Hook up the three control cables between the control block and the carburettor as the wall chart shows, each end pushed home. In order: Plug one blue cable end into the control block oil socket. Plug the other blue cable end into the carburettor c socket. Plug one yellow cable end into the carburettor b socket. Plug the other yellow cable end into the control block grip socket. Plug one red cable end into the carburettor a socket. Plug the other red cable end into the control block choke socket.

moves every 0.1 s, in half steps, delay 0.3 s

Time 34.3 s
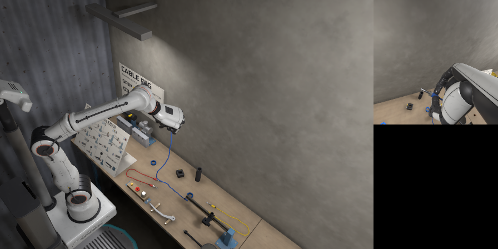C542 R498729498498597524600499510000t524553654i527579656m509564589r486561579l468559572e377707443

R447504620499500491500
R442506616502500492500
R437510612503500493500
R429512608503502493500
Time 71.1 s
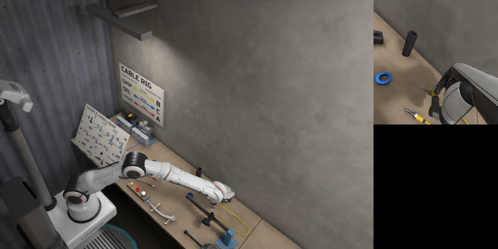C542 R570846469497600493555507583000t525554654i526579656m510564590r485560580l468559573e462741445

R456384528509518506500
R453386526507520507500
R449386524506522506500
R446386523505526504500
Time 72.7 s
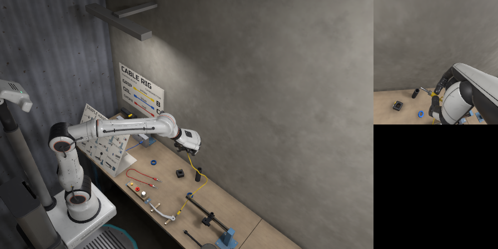C542 R519765495497599513598500521000t524554654i526579657m510564589r486561579l469560572e390706447

R430556572498520504500
R439572575498518504500
R446582575498516504500
R449588576498514504500
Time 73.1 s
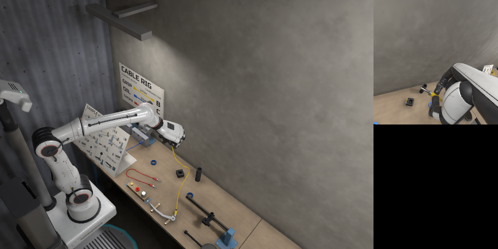C542 R500768508499599514600500503000t524554654i526579657m510564589r486561579l469560572e379707440

R450586578498516504500
R450586578498518504500
R447584580498518504500
R444582579495520503500
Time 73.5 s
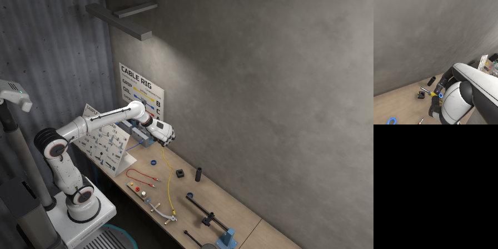C542 R488785525500599513599501489000t524554654i526579657m510564589r486561579l469560572e385706440

R440576577495522503500
R434576574493524504500
R428574568491524504500
R420572564489526502500
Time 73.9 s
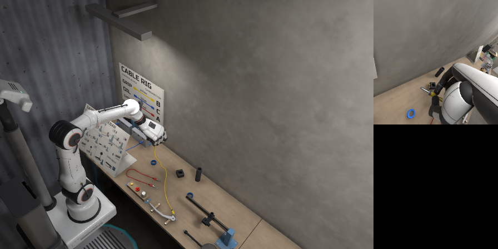C542 R477803542500600509597502474000t524554654i526579657m510564589r486561579l469560572e395706454

R412566559488526503500
R406564557488526503500
R405562552490526499500
R407564548492526498500
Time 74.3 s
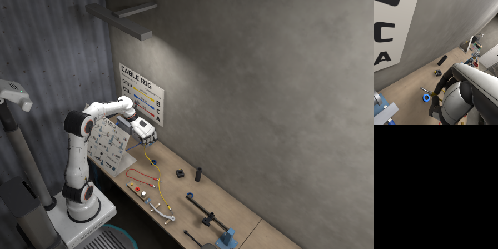C542 R462819557501600502590500456000t524554654i526579657m510564589r486561579l469560572e401711476

R425568542493526497500
R445568536495526496500
R471554526496522498500t503519490i504480487
R491534515498514501500
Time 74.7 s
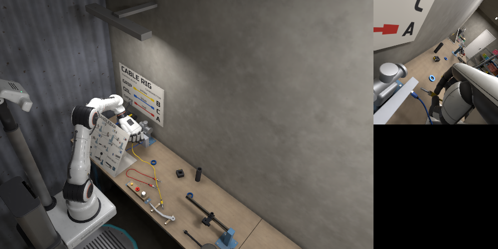C542 R441833569502600494579494439000t524554654i526579657m510564589r486561579l469560572e398722499

R500514504501506502500
R502500499
hold
hold
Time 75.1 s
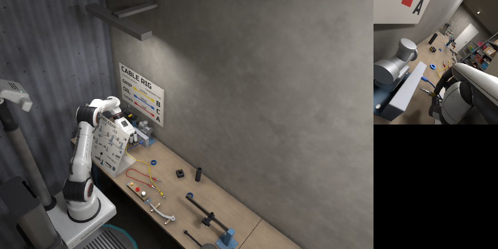C542 R433846575505599489567489427000t524554654i527579657m510564589r486561579l469560572e397735513

R504498507501502502500
R509498513500506500500
R511500514
R511500510500502500500
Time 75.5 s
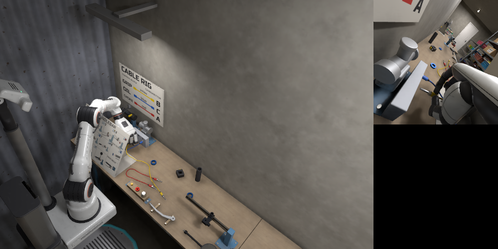C542 R433846575504599489567489427000t525554654i528579657m510564589r486561579l469560572e397735513

R511498510
R511500510
R511502510
R510502508
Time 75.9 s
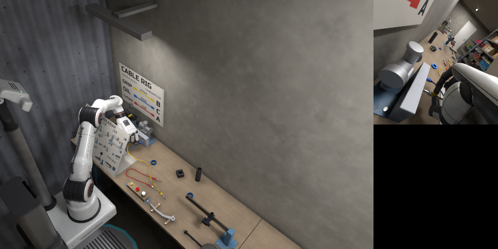C542 R435846578504599489565489425000t525554654i528579657m510564589r486561579l469560572e398738515

R511500510t504518491
R512500511
hold
R504498502
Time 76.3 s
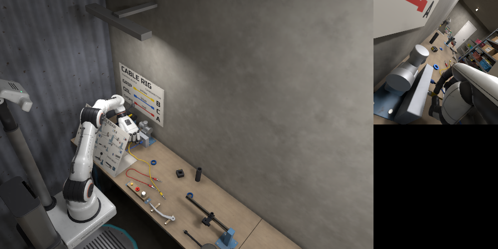C542 R437847580503599489565489425000t524554654i528579657m510564589r486561579l469560572e400740517

hold
hold
R507498507
R513498513
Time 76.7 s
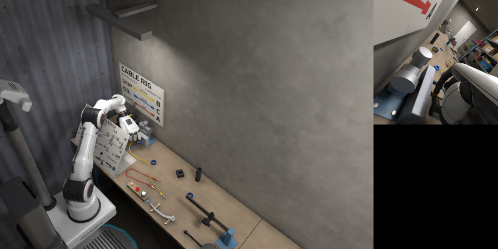C542 R439847582504599489565489424000t524554654i528579657m510564589r486561579l469560572e400742518

R517498515
R518498517
R517498515
R516498514
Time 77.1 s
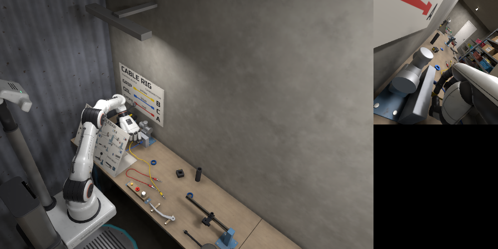C542 R439847583504599489565489424000t524554654i528580657m510564589r486561579l469560572e400742519

R516498514t504519490i503480488
R511498510
R505498504
R500498496
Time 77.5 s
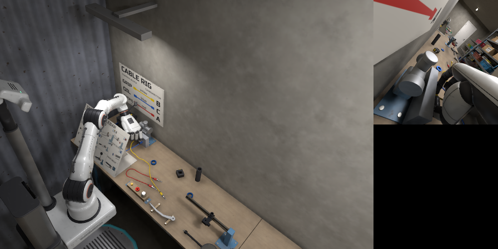C542 R441847585504599489564489424000t522554654i528580657m510564589r486561579l469560572e401745520

R495498492
R491498487
R492498488
hold
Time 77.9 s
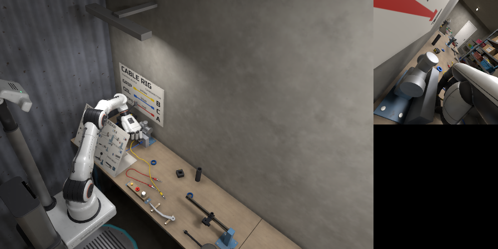C542 R441847585504599490565490425000t520554654i526580657m510564589r486561579l469560572e401744520

hold
hold
Rt502515492i503485491
Rt501505498i501495498
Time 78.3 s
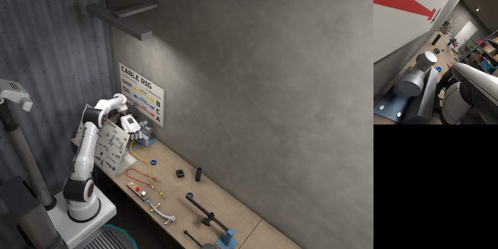C542 R441847584504599490565490425000t523554654i526579657m510564589r486561579l469560572e401743519

Rt500499500i500501500
Rt500499500
Rt500498500i500502500
Rt500498500i500502500
Rt500495500i499506500m500499503r500499502l500499502
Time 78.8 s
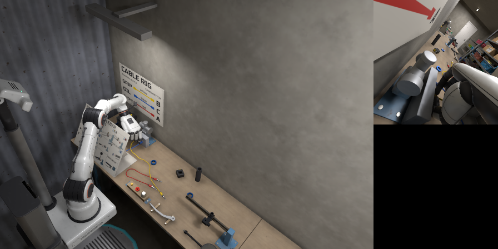C542 R440847584504599489565490425000t524553655i526580657m510564589r486561579l469560572e401743519

Rt500495500i499506500m500499508r500500505
Rt500497500i499503500m500497510r500498505l501497507
Rt501499500m499499510r500495506l502496506
Rt501500500m499500508r500497506l501498507
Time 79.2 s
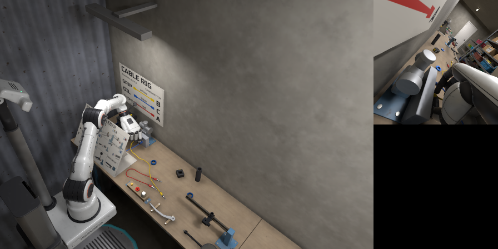C542 R440847583504599489565489425004t523549655i525585657m510563591r486560581l469559573e401743519

Rr500498505l501499505
Rm500500503l500501504
Ri500499499m500500502r500500503l501500503
hold
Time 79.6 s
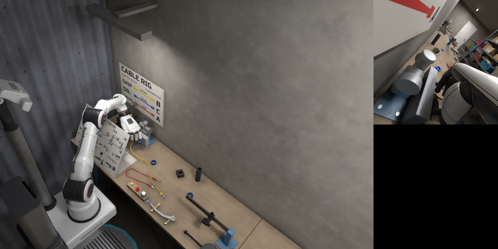C542 R440847583504599489565489425006t524547655i525587657m509561603r486557589l470555581e401743519

R498494497t500497500i500502499r500501502
R497480495t500496500i500503500r500501502
R495464492502502499500
R495450484506514494500
R497444473510526489500
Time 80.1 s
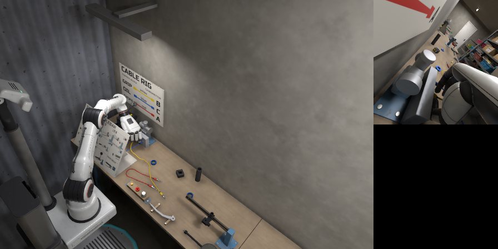C542 R440847583504599489565489425006t524546654i525587656m509561605r486557593l470555585e401743519

R517454449508540487500
R538468426507550486500
R559486407503556486500
R570498398499556491500
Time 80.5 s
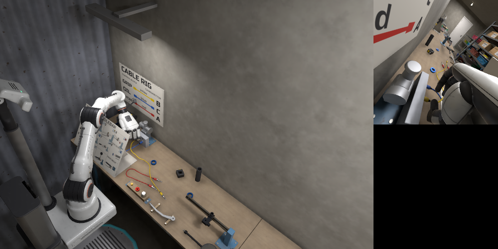C542 R439837581507599493557490418011t524543655i525589657m509561605r486557594l470555585e400737514

R574508397498554497500
R574510397496552498500
R570508395496550500500
R569508389495548503500
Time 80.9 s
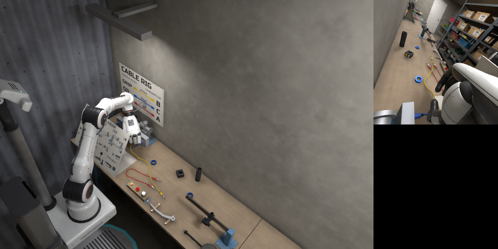C542 R453834560514599492516490402011t524543655i525589657m509562605r486557594l470555585e410730506

R561504389497546502500
R557502386498546501500
R552504382500546500500
R551506384501546502500
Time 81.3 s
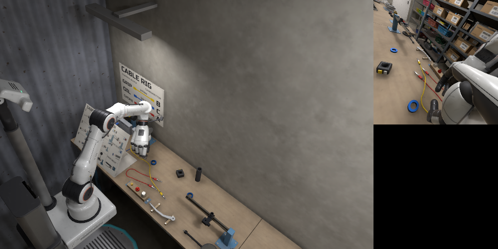C542 R465836540510599487484489402011t524543655i525589657m509562605r486557594l470555585e418729500

R547512386501548502500
R549520385503550501500
R539530403503548501500
R532536420503544501500
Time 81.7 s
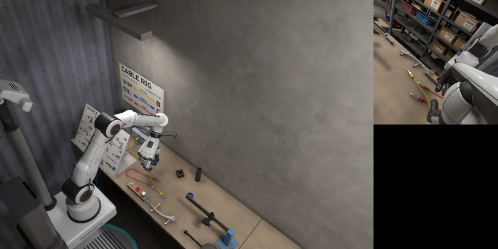C542 R478837512503599486447490416011t524543655i525589657m509562605r486557594l470555585e430725486

R520534454502532499500
R513526475500522500500
R503512491500510500500
R500502496
